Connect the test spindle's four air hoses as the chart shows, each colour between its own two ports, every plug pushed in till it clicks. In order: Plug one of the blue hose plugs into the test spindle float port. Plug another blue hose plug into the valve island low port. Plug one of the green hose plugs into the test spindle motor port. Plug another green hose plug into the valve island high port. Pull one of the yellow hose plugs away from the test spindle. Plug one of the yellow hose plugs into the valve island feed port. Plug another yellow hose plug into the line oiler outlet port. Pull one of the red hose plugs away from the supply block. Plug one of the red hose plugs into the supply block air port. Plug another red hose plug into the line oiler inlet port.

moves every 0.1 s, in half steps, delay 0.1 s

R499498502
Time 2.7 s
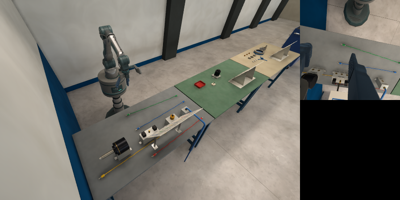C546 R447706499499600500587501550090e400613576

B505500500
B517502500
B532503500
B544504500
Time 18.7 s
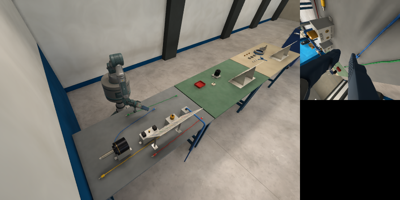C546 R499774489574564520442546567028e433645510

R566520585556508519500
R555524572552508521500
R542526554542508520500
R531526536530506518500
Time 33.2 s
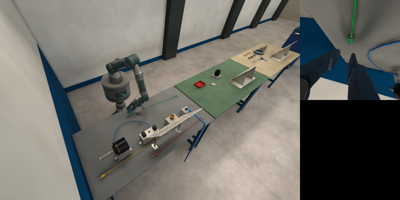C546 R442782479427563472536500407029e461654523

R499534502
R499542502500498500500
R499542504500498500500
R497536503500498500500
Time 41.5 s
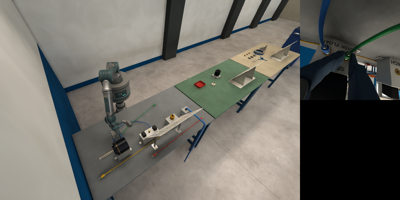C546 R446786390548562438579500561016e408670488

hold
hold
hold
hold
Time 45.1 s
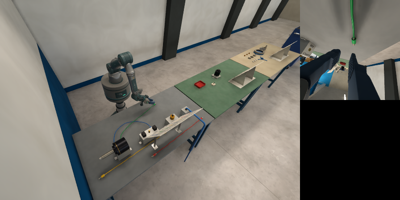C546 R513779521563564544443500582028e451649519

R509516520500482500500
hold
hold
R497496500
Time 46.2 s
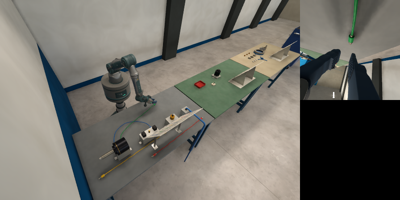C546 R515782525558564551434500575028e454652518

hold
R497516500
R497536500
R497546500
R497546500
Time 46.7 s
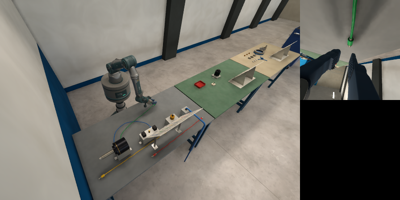C546 R515787524558564551434500575028e456657516

R497538500
R497528500
R499518501
R499512501
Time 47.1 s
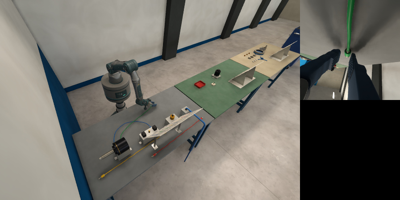C546 R515795524558564551434500575028e458664513

R499506501
hold
R497504500500500500472
hold
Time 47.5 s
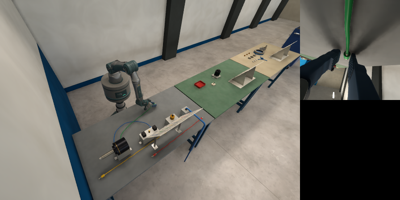C546 R515796524558563551434500575028e458664513

hold
hold
hold
hold
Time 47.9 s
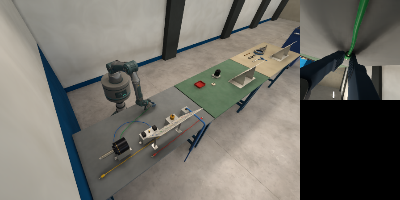C546 R515796524558563552434500575016e458664513

hold
hold
R496488499
R494468495499502501500
R486444479499514499500
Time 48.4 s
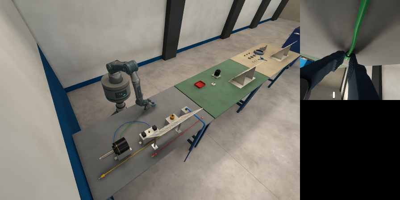C546 R515793523558564551434500575015e457662513

R477434457499526499500
R464438432500536500500
R457450413503542500500
R451464403501546498500
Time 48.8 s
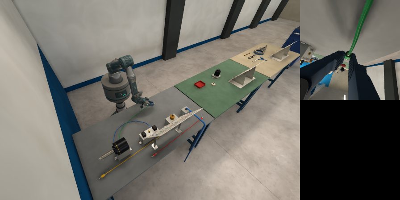C546 R508781510569563534456500590015e445650513

R448474401500546500500
R449478399500546500500
R448484398498546499500
R447486397498546500500
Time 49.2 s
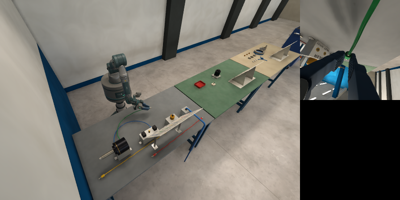C546 R497777487577563509489500599015e433646510

R446490398500546500500
R446494398500548502500
R446498397498548502500
R445500397498546500500
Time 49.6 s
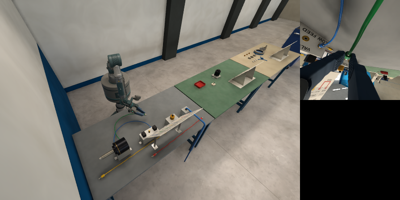C546 R486776465575564482524499597015e425645507

R446506398498546500500
R451514398498548501500
R459522400498548501500
R474528411498548501500
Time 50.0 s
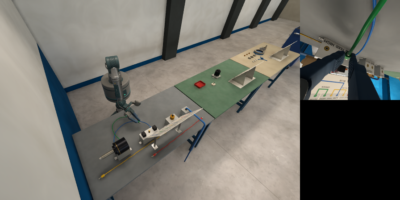C546 R476778445566563460552500585015e423647504

R488534428498546501500
R499534452498540501500
R505530470499534501500
R506516487500520500500
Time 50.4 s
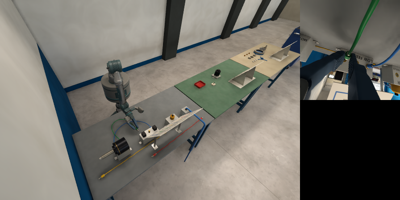C546 R473786429548564440578500563015e429656501

hold
hold
hold
hold
hold
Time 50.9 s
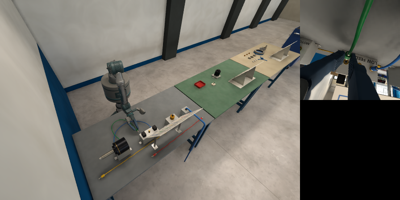C546 R474787429547564439580500561015e431657501

hold
R500498503
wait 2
R500496503
hold
R503496500
R514494491
R526492482497502500500
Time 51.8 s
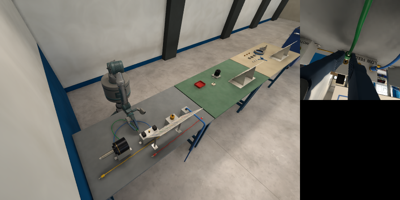C546 R474787429547564439580500561015e431657501

R528490479
R524492478500500500500
R516494482
R512496484
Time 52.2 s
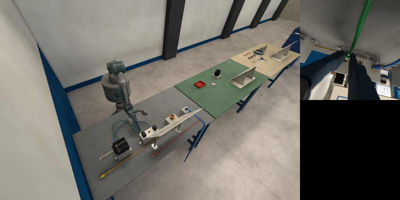C546 R480786423546563438580500560015e434659501

R510496487
R508498489
R509496492
R508496493
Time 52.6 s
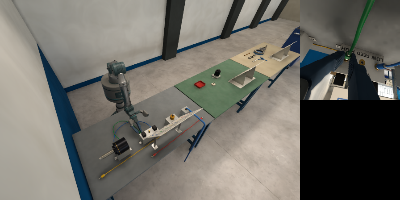C546 R482786420546564438580500560015e434660500

R506496495
hold
hold
R508496493
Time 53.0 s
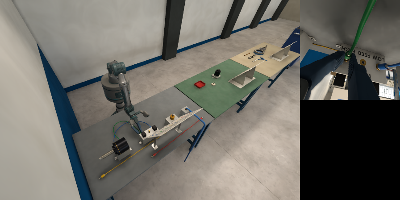C546 R483786420546564438580500560015e435660500

R512494487
R515494484
R514494485
R515494484
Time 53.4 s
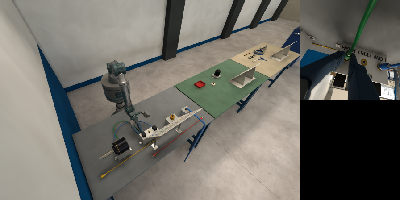C546 R484786418545565439580500560015e435661500

R516492482
R514494485
R512492487
R514492485
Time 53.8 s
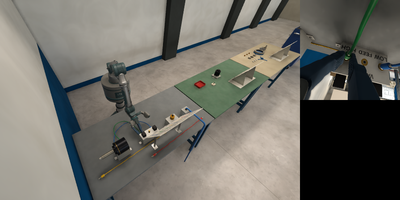C546 R484786417545565439580500560015e435662500

R512492487
R508492493
R503494500
R498494506
R496496509
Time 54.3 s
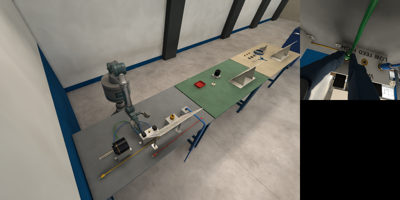C546 R484786417546564438580500560015e435661500

R494496511
hold
hold
R500496507500500500513
R501496506
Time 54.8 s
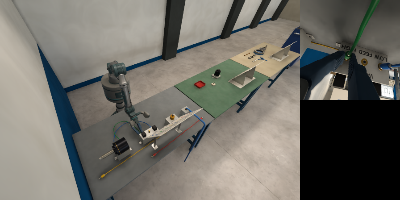C546 R484786417547563438580500560015e435661500

R496488512
R488480519
R482472527
R477466533500502500500
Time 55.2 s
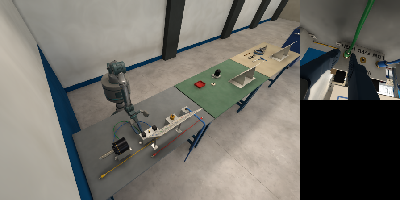C546 R482783421547563438580500560029e434657502

R476462535502514501500
R474462535503528500500
R473464535504542498500
R469464533505552499500
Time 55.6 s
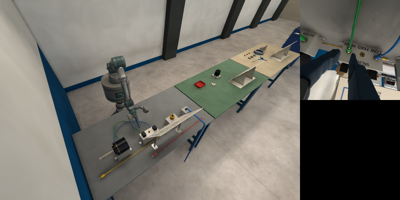C546 R476775428534564431590499544029e435647510

R468464534507558499500
R467464536507560498500
R466462535504560499500
R466462536504558498500
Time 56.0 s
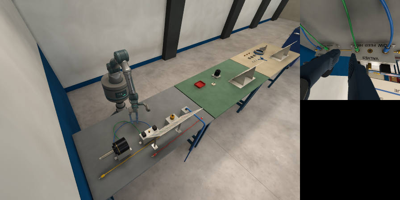C546 R469767435504566425600496501029e441640521

R463464532506558499500
R457464526508560498500
R454464520508560497500
R451464514506560499500
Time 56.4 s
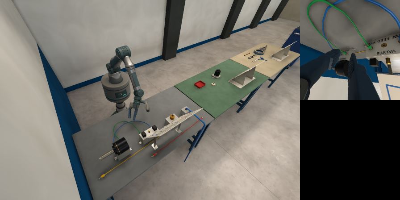C546 R460759440473570434591495458029e443636527

R450466510506560499500
R448468505506558498500
R446468502506558500500
R448470500506560500500
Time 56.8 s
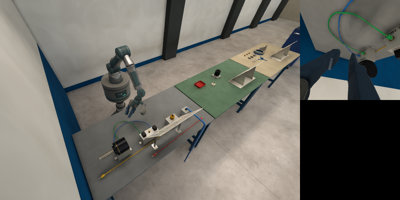C546 R449752441449573454564497424029e442637525

R448470497506560499500
R450472494505556499500
R451474491505546498500
R456476491503534499500
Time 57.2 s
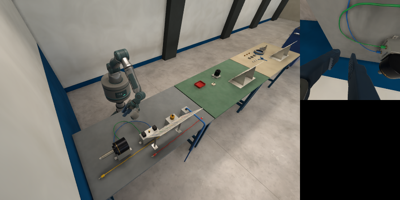C546 R439747440437575481528500404029e439641518

R472484496502518501500
R492492500500506502500
hold
hold
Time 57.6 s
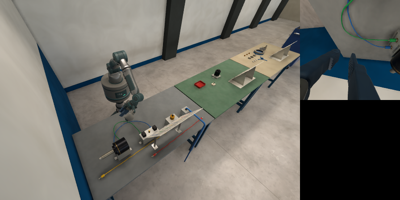C546 R436745439435575487520501402029e437642516

hold
hold
R496498501
hold
hold
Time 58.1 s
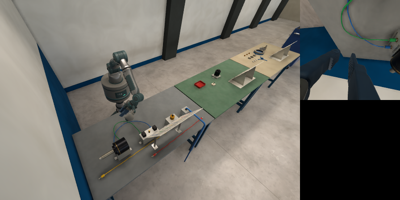C546 R435745439435575487520501402029e437642516

hold
R498496502
R498488502e501496496
R498474502e501482496
R500458502e501468496
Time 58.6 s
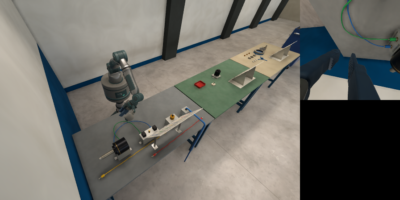C546 R435742439435575487520500402029e437640516

R499448504e500460498
R499446504e500460498
R500454502e503464496
R500456502e503466495
